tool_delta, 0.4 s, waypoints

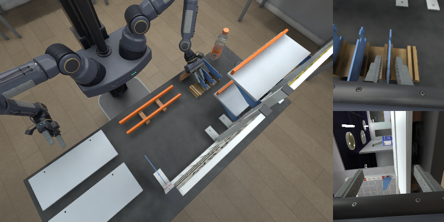R -511 828 146, 63 4 -77, -3 100 3, 94. L 239 849 549, 48 64 -60, -78 0 -63, 25. Base. Camera 912, 3 93 37, 100 -4 0

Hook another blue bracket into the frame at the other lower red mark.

R501501500500501499500 L500499501500500500477 B500500500
